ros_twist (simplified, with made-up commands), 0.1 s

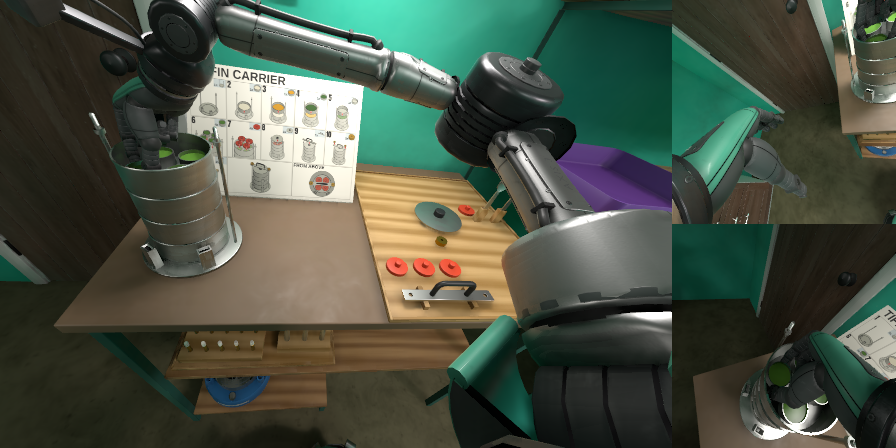R 595 -19 184, -8 26 -96, 97 25 -1, 23, tips 16 19 124, 16 69 126, 6 45 63, -10 43 56, -22 42 51. L 458 244 246, 0 0 -100, -100 0 0, 96, tips 15 12 123, 21 -106 124, 4 -106 125, -13 -107 122, -28 -104 102. Base. Head -35 29. Camera 185 -52 394, 57 -50 -65, -56 -82 15

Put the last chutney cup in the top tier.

right_twist: {linear: {x: 0.000, y: 0.000, z: 0.000}, angular: {x: 0.00, y: 0.00, z: 0.00}}
right_gripper: {position: 0.009}
right_thumb: {thumb_x: 0.008, thumb_y: -0.060, thumb_z: 0.010}
right_index: {index_x: 0.000, index_y: 0.060, index_z: 0.020}
right_middle: {middle_x: 0.000, middle_y: 0.000, middle_z: 0.000}
right_ring: {ring_x: 0.000, ring_y: 0.000, ring_z: 0.000}
right_little: {little_x: 0.000, little_y: 0.000, little_z: 0.000}
left_twist: {linear: {x: 0.000, y: 0.000, z: 0.000}, angular: {x: 0.00, y: 0.00, z: 0.00}}
left_gripper: {position: 0.096}
left_thumb: {thumb_x: 0.000, thumb_y: 0.000, thumb_z: 0.000}
left_index: {index_x: 0.000, index_y: 0.000, index_z: 0.000}
left_middle: {middle_x: 0.000, middle_y: 0.000, middle_z: 0.000}
left_ring: {ring_x: 0.000, ring_y: 0.000, ring_z: 0.000}
left_little: {little_x: 0.000, little_y: 0.000, little_z: 0.000}
cmd_vel: {linear: {x: 0.000, y: 0.000}, angular: {z: 0.00}}
head: {pan: 0.00, tilt: 0.00}
